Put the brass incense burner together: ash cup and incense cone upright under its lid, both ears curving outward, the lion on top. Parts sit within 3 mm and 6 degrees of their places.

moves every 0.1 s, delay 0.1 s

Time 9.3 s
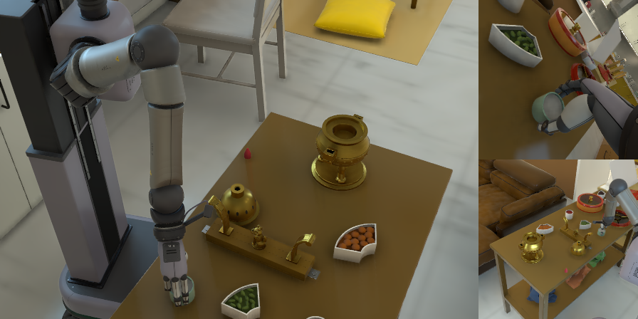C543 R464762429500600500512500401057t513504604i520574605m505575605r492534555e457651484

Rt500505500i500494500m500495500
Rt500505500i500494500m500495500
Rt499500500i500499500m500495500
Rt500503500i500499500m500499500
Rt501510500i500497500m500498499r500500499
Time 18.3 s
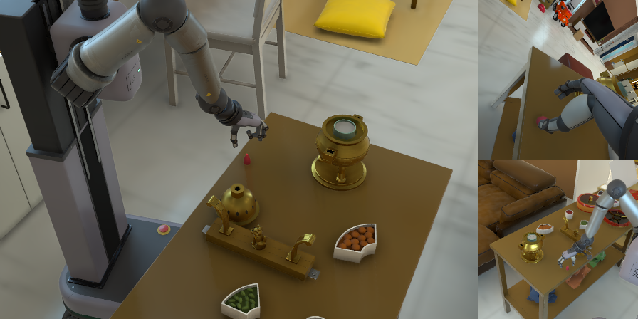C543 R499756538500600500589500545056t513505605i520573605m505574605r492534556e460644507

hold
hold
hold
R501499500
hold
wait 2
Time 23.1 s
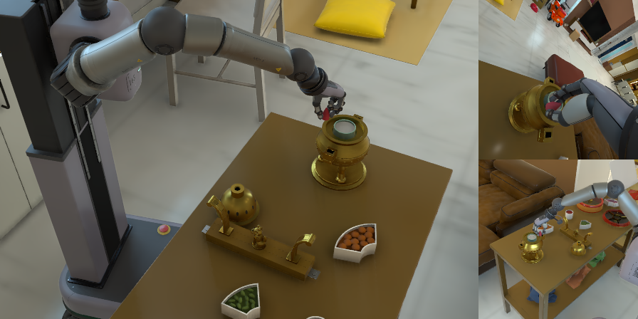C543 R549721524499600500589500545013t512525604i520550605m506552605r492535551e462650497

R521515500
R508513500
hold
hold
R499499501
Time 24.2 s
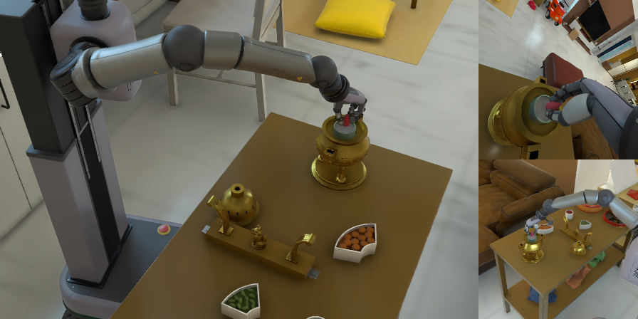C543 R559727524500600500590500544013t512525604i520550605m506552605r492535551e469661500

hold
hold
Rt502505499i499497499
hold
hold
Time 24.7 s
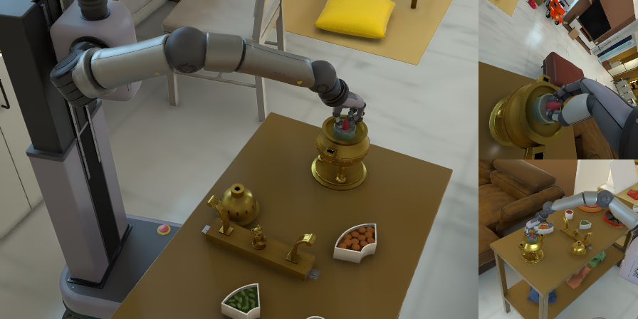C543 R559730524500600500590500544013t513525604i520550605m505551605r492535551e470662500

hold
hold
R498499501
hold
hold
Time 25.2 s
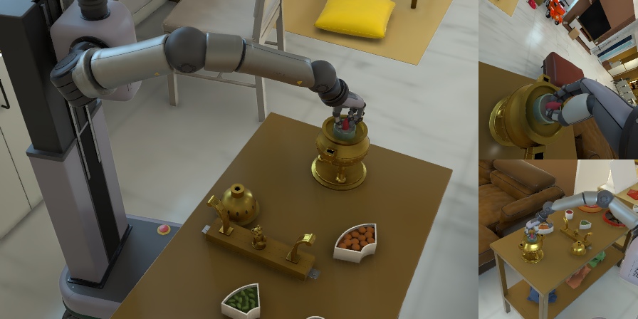C543 R559730524500600500590500544013t513526604i520550605m505551605r492535551e470662500

hold
Rt500503500m500499500
Rt500501500i500499500
Rt500499500i500501500m500501500
Rt500498500i500502500m500502500
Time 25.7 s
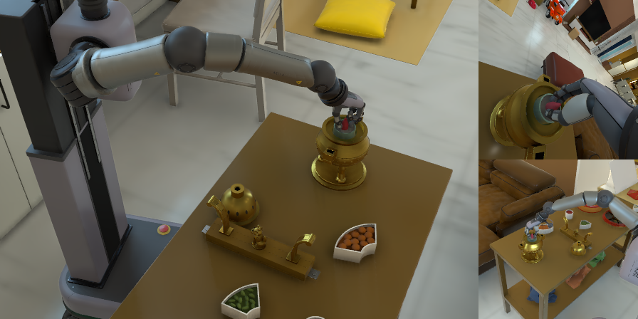C543 R559730524500600500590500544014t513525605i520551605m506551605r492535551e470661500

hold
hold
R499498501t500501500i500503500m500501500r500500502
R499491501t500501500m500501500r500499503
R498482501m500501500r500499503
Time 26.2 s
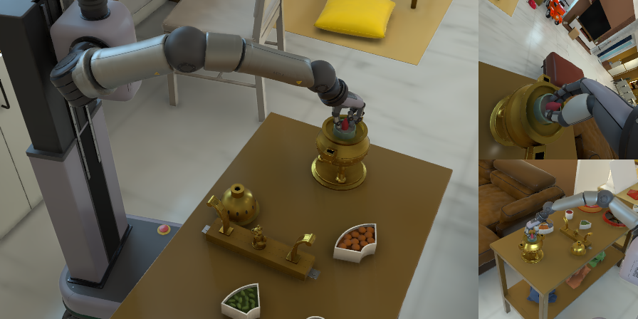C543 R559730524500600500590500544017t513524605i520553605m506554605r492535552e470661500

R495469500r500499502
R490461497r500500502
R476465489500498500500m500501500
R460475481500497500500
R448491474500496500500
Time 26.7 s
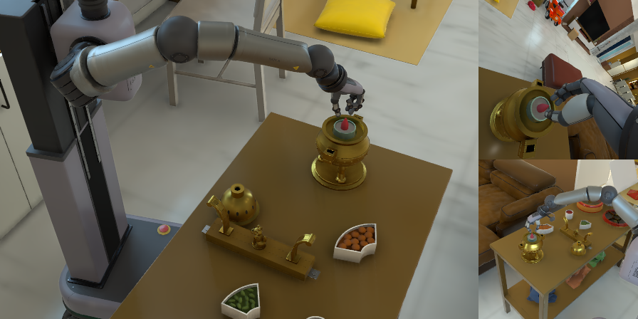C543 R556718523500600500589500545018t513524605i520555605m506554605r492534555e465654499

R444502472500496500500
R443511473500496501500
R444515473500496501500
R445518474500495501500
R445519473500495501500
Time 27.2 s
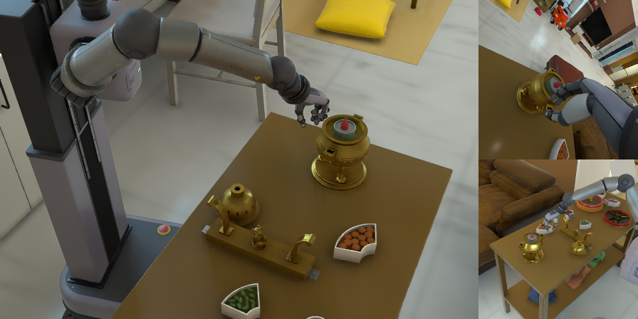C543 R531720509500600500587500550018t513524605i520555605m506555605r492534556e445642480

R445519473500495501500
R446520473500496500500
R446521474500496500500
R448524475500496500500
R453525477500496501500
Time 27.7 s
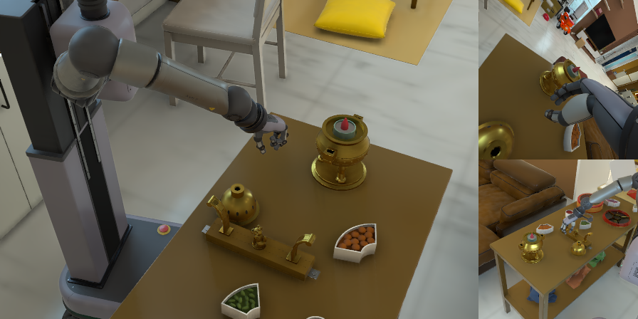C543 R507729497501600500583499556018t513524605i520555605m506555605r492534556e428644466

R460527481499497501500
R472525487499497501500
R483522493
R493514498
R498507500
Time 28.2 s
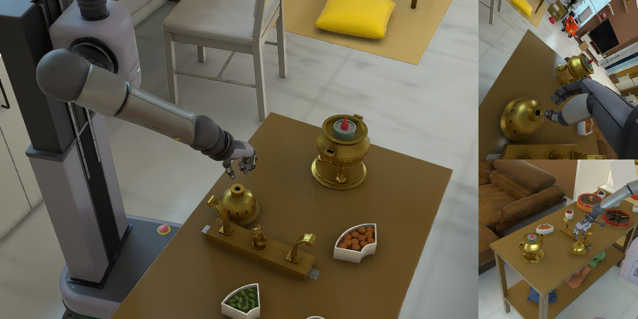C543 R493739490500600500580500559018t513524605i520555605m506555605r492534556e420649459

hold
hold
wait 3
R501500501
hold
hold
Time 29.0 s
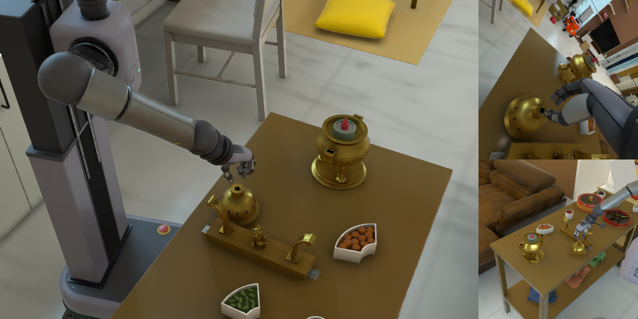C543 R493741490500600500580500559018t513524605i520555605m506555605r492534556e421650459

hold
R500506501t500496500i500504500m500504500
R500513500t500487500i500512500m500512500
R501521500
R501523500
R501521501501500500500
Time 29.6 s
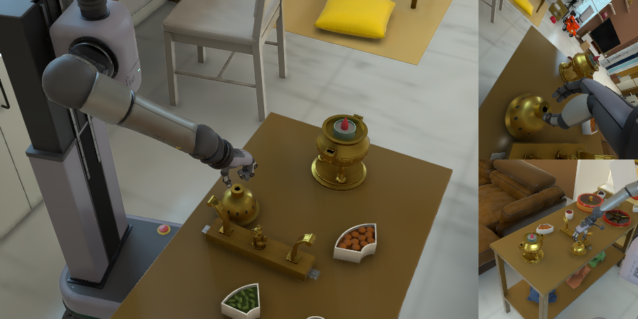C543 R493744490500600499580500559037t513515605i520564605m506564605r492534556e423652458

R500517501
hold
R500504500
hold
hold
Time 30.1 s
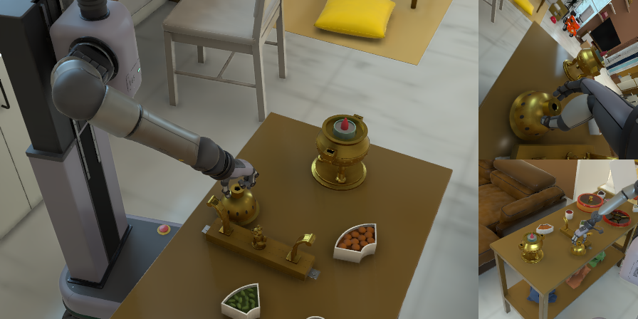C543 R494751489500600500580500559043t513511605i520567605m506567605r492534556e426656457

hold
Rt500506500i500495500m500495500
hold
Ri500495500m500495500
Rt500505500i500495500m500495500
Rt500504500i500495500m500495500
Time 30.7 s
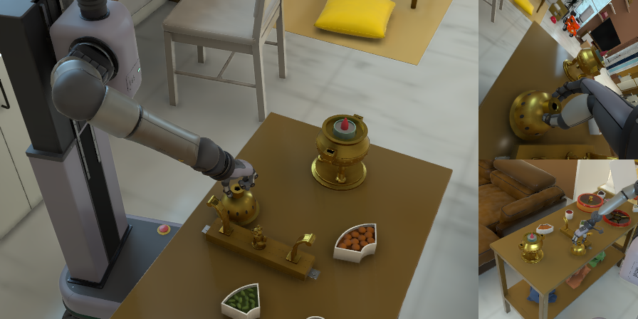C543 R494751489500600500580500559032t513517605i520561605m506561605r492534556e426656456

Rt500499500i500495500m500495500
Rm500495500
Rt500506499m500499500
Rt501517496i499495498m500497498r500500498
Rt502524493i499492497m499494497
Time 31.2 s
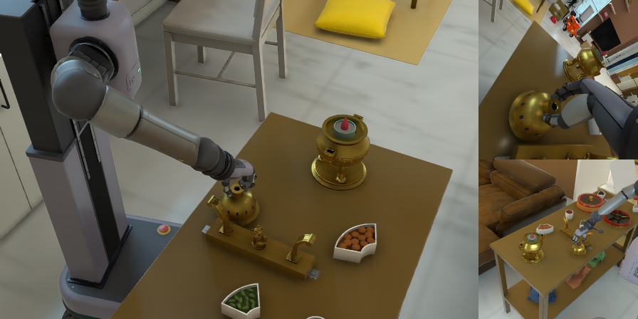C543 R494751489500600500580500559027t513517605i520557606m506557605r492534556e426656457

R500495502i498490497m499492496r500500497
R501486502t502521494i498489497m499490497
R503472503t502520494i498488497r500500498
R508459506r500500498
R516449510r500500498
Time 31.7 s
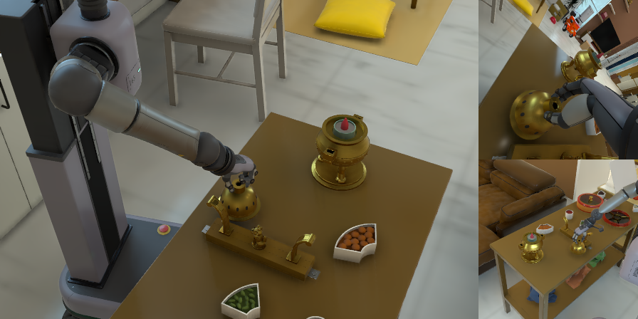C543 R494746490500600501580500559024t513521604i520558605m504557605r492534552e425654457

R527444516
R536446520r500500498
R543450524
R548457526
R551461528t501520494r500501498
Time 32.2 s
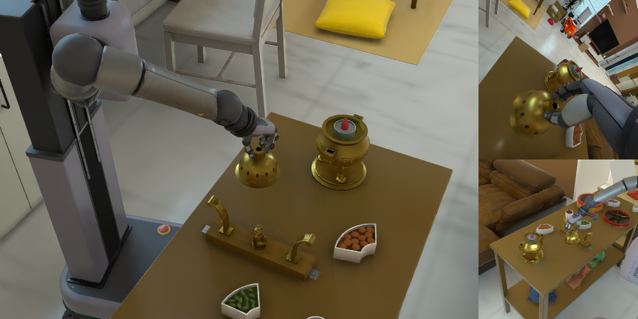C543 R510722498499600500580500559024t513521604i520557605m504557605r492534549e429643468

R553465529
R554466530
R554467531499499499500
R554467531r500501499
R554468531
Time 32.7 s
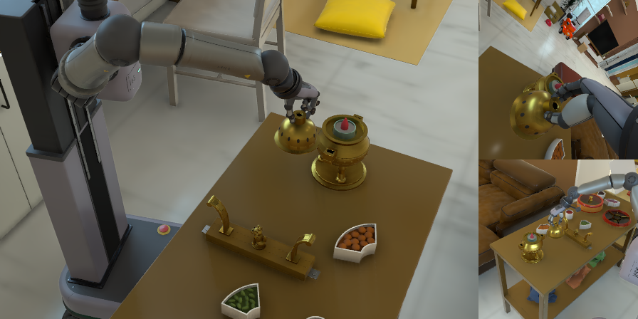C543 R531709509499600500580501560024t513521604i520557605m504557605r492535547e443642478

R555470531
R554478531
R552489529
R542502523
R526512515
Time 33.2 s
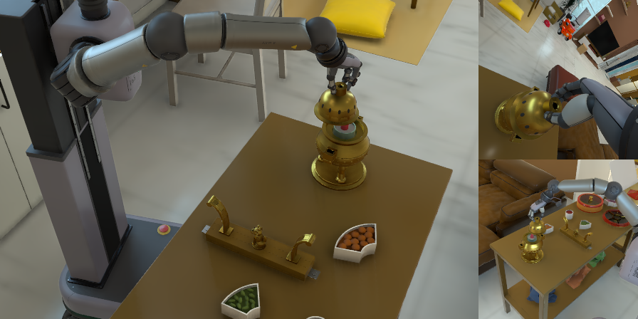C543 R554701522499600499580501560024t513521604i520557605m504557605r492536547e462651495

R512514506
hold
R500502500
hold
hold
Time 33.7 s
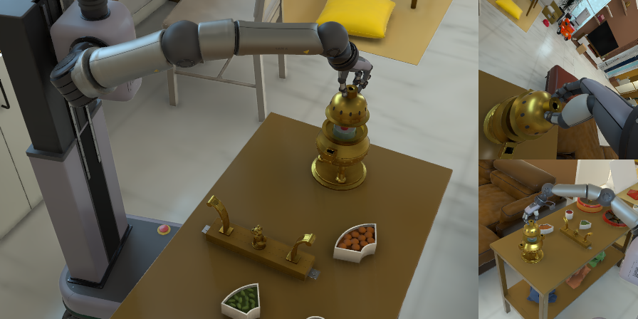C543 R559705525500600499580500560024t513521604i520557605m504557605r492536547e469659501

hold
hold
R497498501
hold
hold
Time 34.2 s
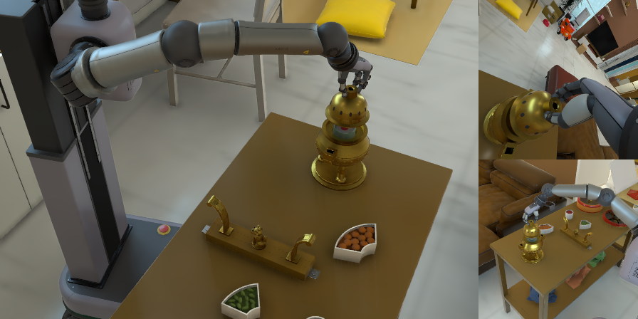C543 R559706525500600499580500560024t513521604i520557605m504557605r492536547e468658501

R499497500
hold
hold
R499503500501500500500
R499508499501501500500
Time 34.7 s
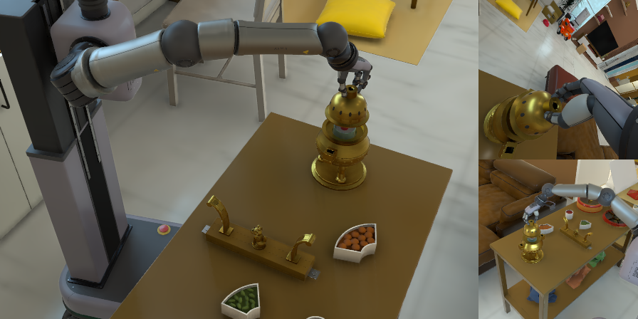C543 R559706524500600500580500560024t513521604i520557605m504557605r492536547e468658500

R499514498
R499517499t501520494m501490496
R498520500
R499519501
R499516501
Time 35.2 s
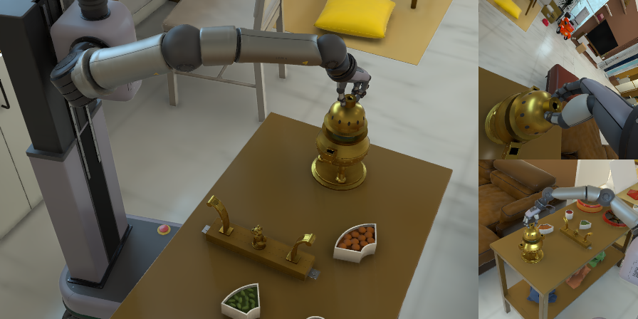C543 R559713524500600500580500559024t512521604i520557605m506557605r492536547e469660499

R499511501
R499506501
hold
hold
Rt501515496i499491498m500493497
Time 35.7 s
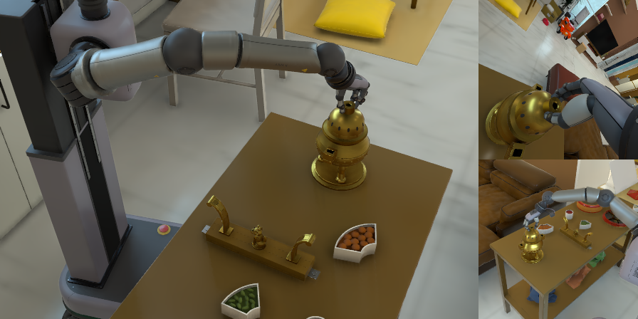C543 R559717524500600500580500559024t512520604i520557605m506557605r492536547e469661498

R499497501t500505499i500497499m500497499
R499490501t500499500i500501500m500501500
R497482500500499500500t500498500i500502500m500502500
R491474496499495501500t500498500i499503500m500503500
R482473491498490503500
R472481485496484504500r500499502
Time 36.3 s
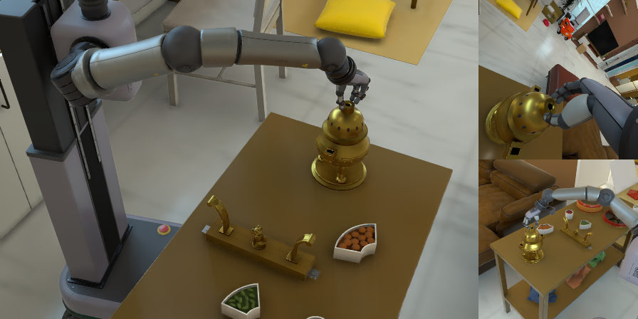C543 R558712523500600500579500561029t512518604i520559605m506559605r492536547e468660498

R465492481495481505500r500498505
R462501479495479505500t501500500r500498506
R462505480494478506500r500499505
R464507481494478505500r500500504
R465508482493478505500
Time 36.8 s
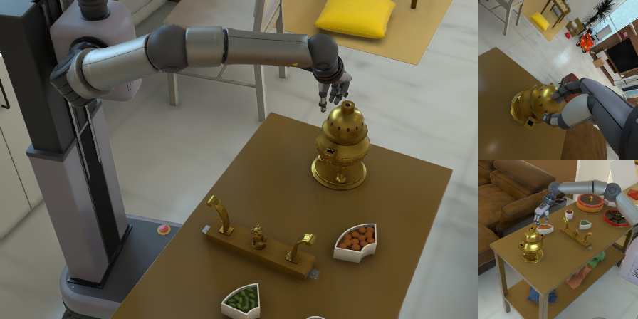C543 R545709515494600492560510579031t512517604i520561605m506561605r492534552e462655490

R466508483493478504500r500500502
R467509483492478504500
R468509484492478503500
R468509484492478502500
R468509485492478502500
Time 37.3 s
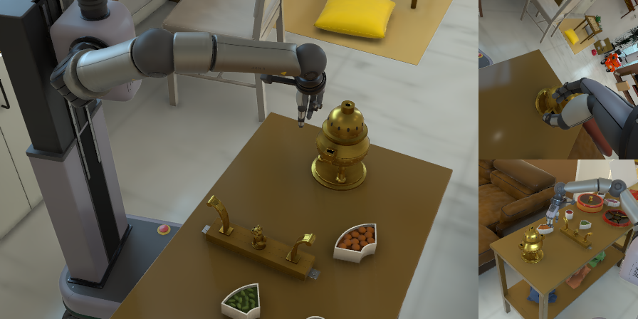C543 R530713506493598479530522593031t513517604i520561605m506561605r492534555e457652483

R468508484492478501500
R468508484492478501500
R469508485492479501500
R469509485492479500500
R469509485492479500500
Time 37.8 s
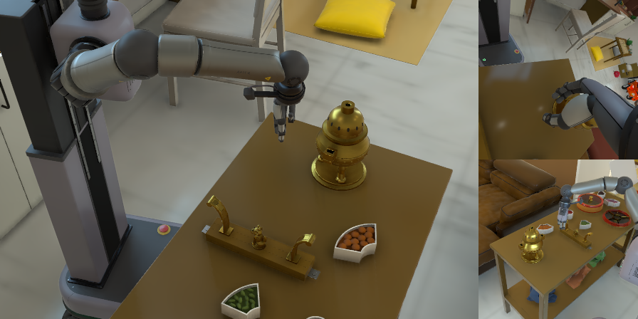C543 R516717498502594466495534594031t513517604i520561605m506561605r492534555e449649476

R469509484492478499500
R468508484492478498500
R468509484492478498500e475497483
R467509484493478497500
R467509484493478497500
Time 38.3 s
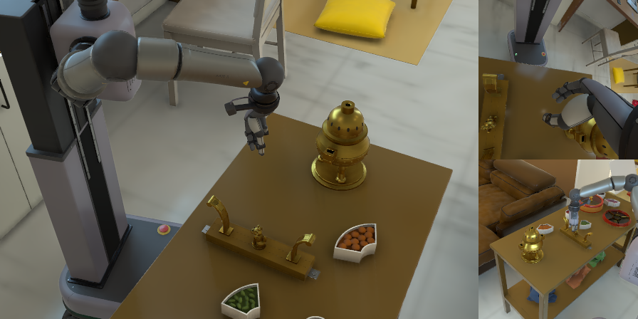C543 R504720491515590458470544584031t513517604i520561605m506561605r492534555e441646471

R467510483493479496500
R466510482493479496500
R465511481493479496500
R464512481493478496500
R464514481494478495500
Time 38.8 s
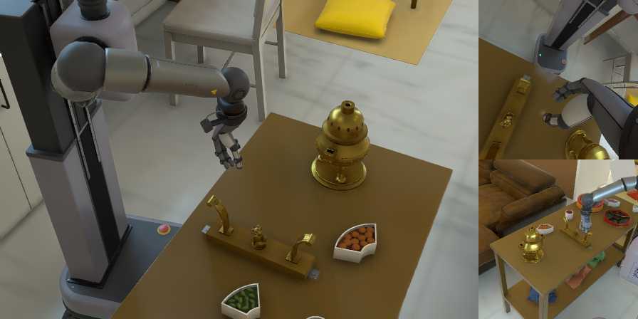C543 R489725482536583458446556563031t513517604i520561605m506561605r492534555e423648461

R464518481495478494500
R467522481495479494500
R481529486496481495500e473525483
R497533490496484496500e495520489
R510532493497490497500
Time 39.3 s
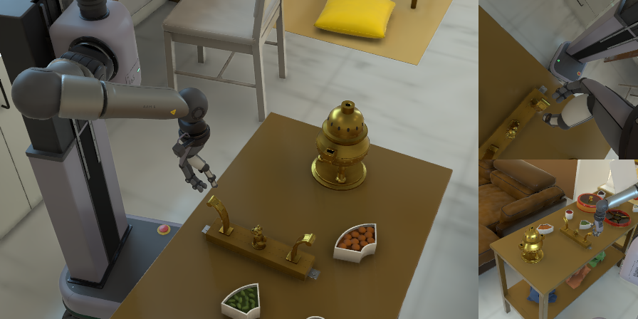C543 R477733474554577466436564542031t513517604i520561605m506561605r492534555e409655454

R515527493
R515521493
R513516494
R508510496
hold
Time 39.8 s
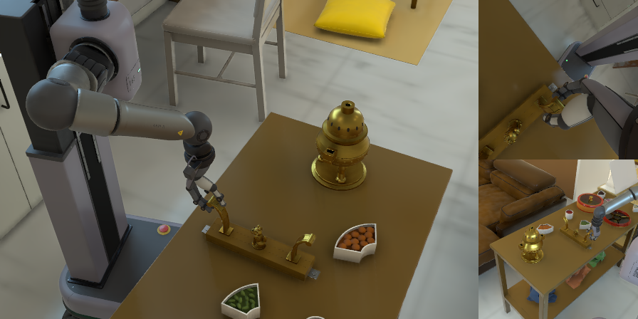C543 R482745471559574469434567535031t513517604i520561605m506561605r492534555e416659453

hold
R500499501
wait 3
R501499501
hold
R501500501
R501500501
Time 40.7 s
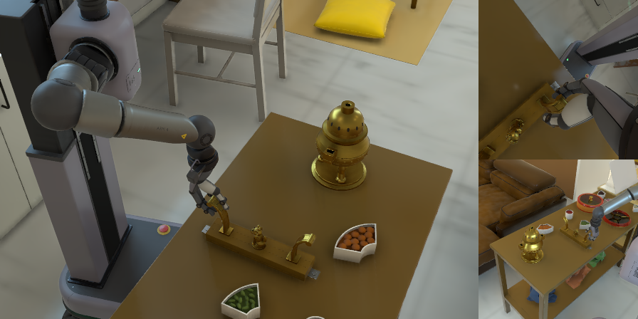C543 R483746470559574469434567535031t513517604i520561605m506561605r492534555e417659453

hold
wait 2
Rt500505500i500495500m499495500
hold
Rt500505500i500495500m500495500
Rt500504500i500495500m500495500
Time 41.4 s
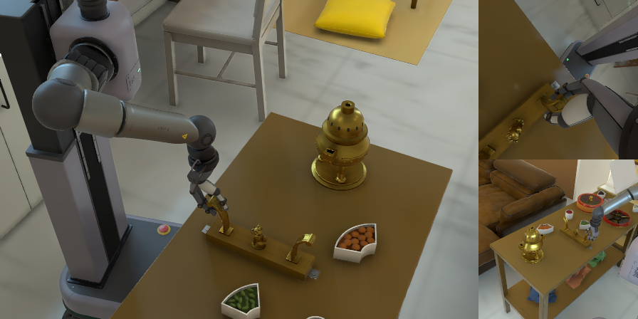C543 R483746470559574469434567535022t513521604i520556605m505556605r492534555e418659453

Rt500504500i500495500m500495500
Rt500504500i500495500m500495500
Rt500504500i500495500m500495500
Rt500504500i500495500m500495500
Rt500504500i500494500m500495500
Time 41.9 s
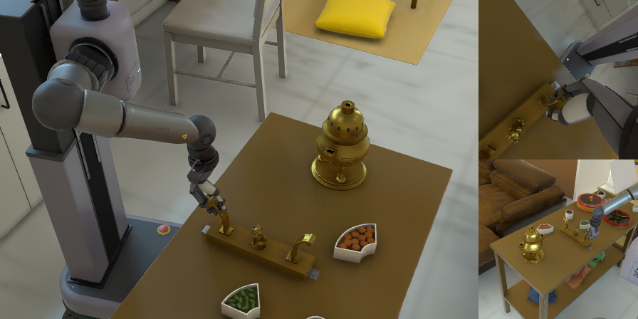C543 R483746470559574469434567535011t513526605i520550606m505549605r492534555e418659453

Rt499500500i500494500m500495500
Ri500494500m500495500
Rt500505499i500498499m500499499
Rt501511497i499498498m500499498r500500498
Rt502512497i499498498
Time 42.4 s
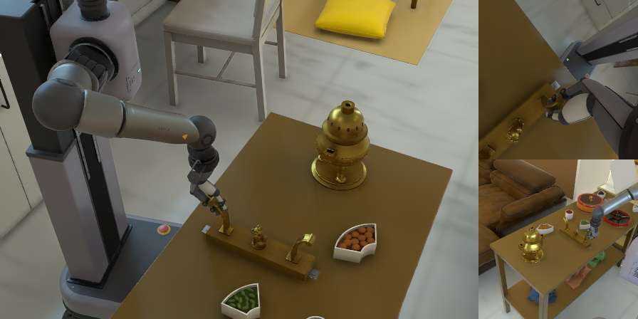C543 R484746470559574469434567535007t512525605i520545606m505544605r492534555e418659453

R499494502t502510497i499499498r500500497
R498485502
R500477503500504501500r500500498
R504474504500513500500
R509475507500523500500t501506499i500497499m500497499r500500498e510486509
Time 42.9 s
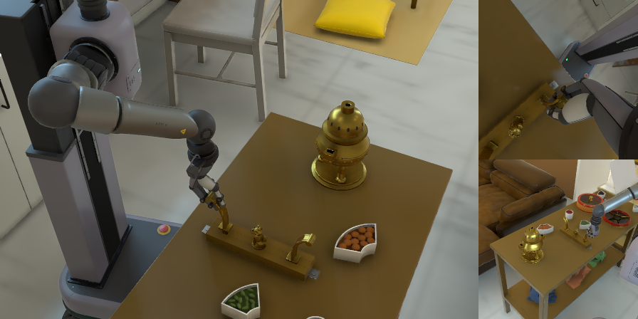C543 R484740470557575466436567538004t513529604i520546605m505545604r492534552e416656454

R514477510500531500500
R517481512500535500500
R519483512500536500500i499497499r500501499
R520485513500536500500
R521486512500536500500
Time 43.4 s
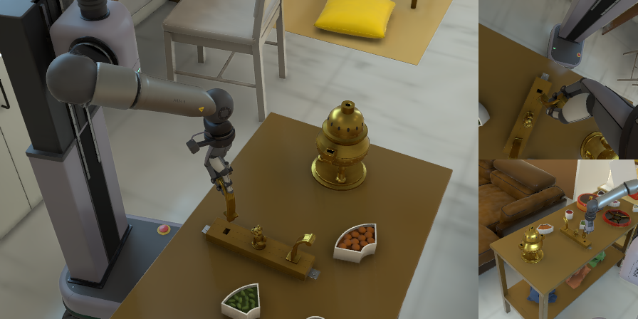C543 R489733474537574445459567562004t513529605i520546605m506545605r492534550e424650460

R521488512500536500500
R520489511500536500500e526494519
R520490511500536500500
R519490510500536500500
R519490510500536499500
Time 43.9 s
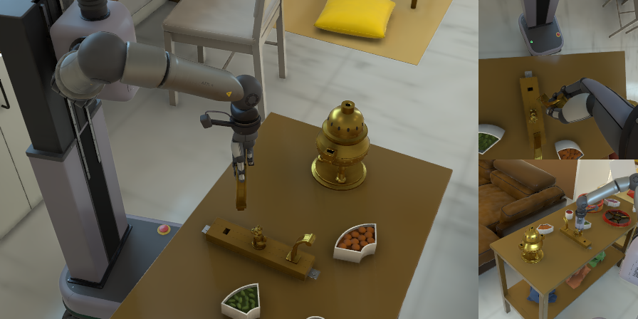C543 R497728478503575433496567574004t513529605i520546605m506545605r492535550e436646469

R519490510500536499500m499496498r500501499
R519491509500536499500
R518492509500536500500
R518492508500536500500
R518492508500536500500
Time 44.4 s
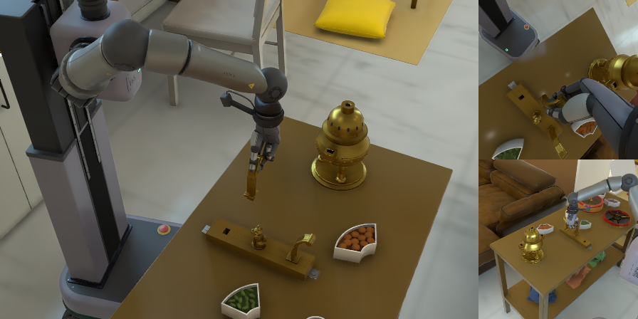C543 R504725482468575442536566566004t513529605i520546605m505545604r492536549e446645478

R518491508500536500500e517505512
R517492508500536500500e516506511
R517492507500536500500e515506511
R516492507499536500500e513506512
R516492507499536500500
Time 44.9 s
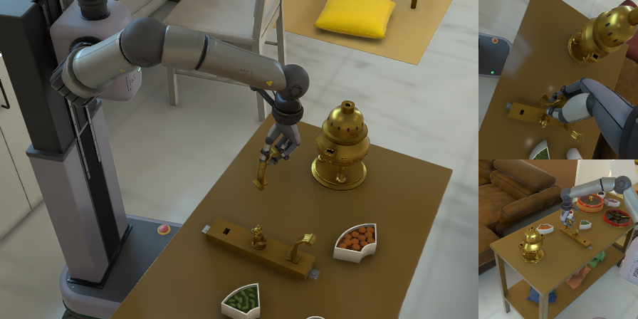C543 R512722486440574470566567534004t513529605i520546605m505545604r492536549e454647485

R516492506499536500500
R516492506500536500500
R515492506500536500500
R514492506500537500500
R514492507500536500500
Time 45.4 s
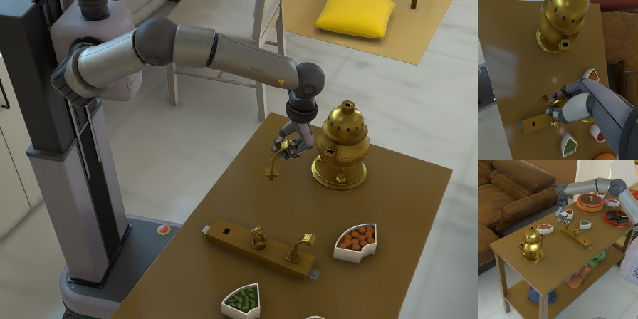C543 R518719489433574502574567499004t513529605i520546605m505545604r492536549e458649488

R514492507500536500500
R514491507500536500500
R513492507499536500500
R513492507499536500500i500498500
R513492507499536500500
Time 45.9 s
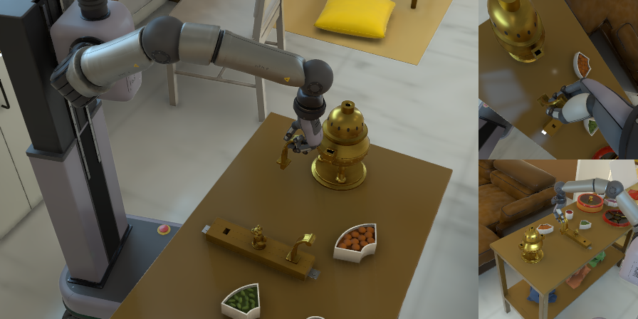C543 R525716493445574539560567457004t513529605i520546605m505545604r492536549e461651493

R513492508500537500500
R514492508500537500500
R514492509500537500500
R514492510500536500500
R514493510500536500500
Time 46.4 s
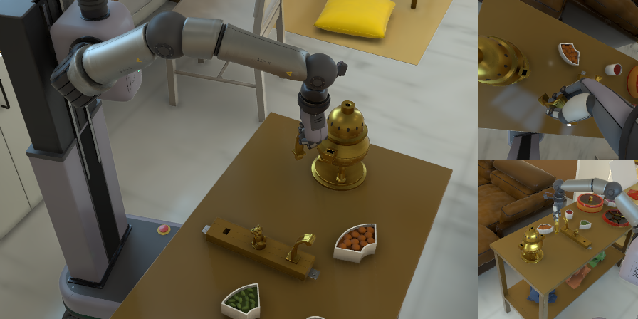C543 R532713497474574562528567432004t513529605i520546606m505545604r492536549e463651497

R514493511500536500500
R515493511500536500500
R516494512500536500500
R517495512499536500500
R517498513499535500500
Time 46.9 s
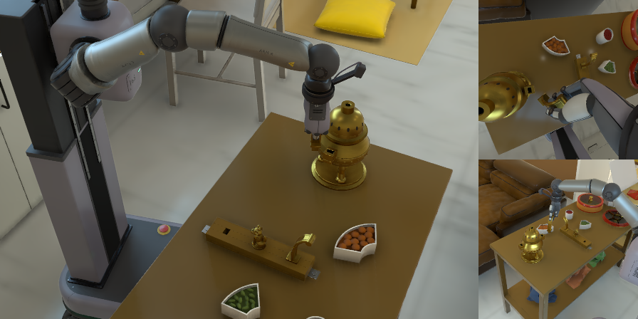C543 R540711501506574567493567426004t513529605i520546606m505545604r492536549e464650501

R516501513500533500500
R512504511500529500500
R507507507500523500500
R502507504500515500500
hold
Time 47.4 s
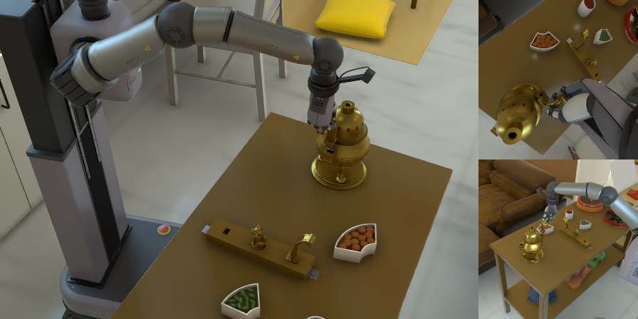C543 R546713505533574558462567436004t513529605i520546606m505545604r492536549e466652508

R499501501
hold
hold
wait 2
R498498501e498498497
Re498498497
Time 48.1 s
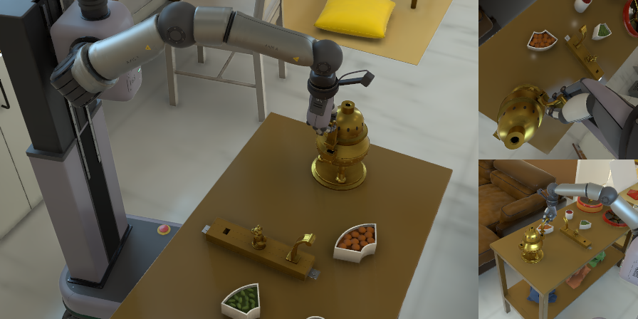C543 R547714505536574557460567438004t513529605i520546606m505545604r492536549e466652508

R498498501
hold
hold
R499500501500500499500
R499503500501499498500
R499505500502498497500
